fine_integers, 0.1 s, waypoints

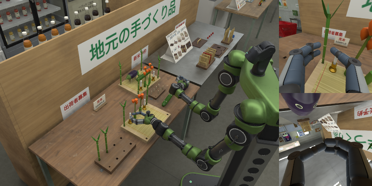R 331 -707 137, 2 -99 -12, 99 0 14, 0, tips 0 -7 129, 12 7 131, -12 4 130. L 669 -144 152, 99 -11 -6, -11 -99 2, 24, tips 0 21 146, 12 -20 146, -12 -20 147. Base. Camera 466 1050 1372, 10 -76 -64, -99 -16 3
33120,-70744,13680,13489,11967,-10433,0,0,-705,12922,1152,679,13059,-1152,437,12961,66913,-14382,15175,22236,-1033,20817,2444,0,2141,14579,1152,-2005,14631,-1152,-2021,14672,0,0,0

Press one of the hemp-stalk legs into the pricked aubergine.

33099,-70735,12195,13498,11993,-10438,0,0,-412,12756,1151,318,12872,-1152,486,12900,66938,-14357,15179,22120,-1127,20880,2452,0,2150,14575,1151,-2093,14723,-1152,-2061,14666,-2,8,2
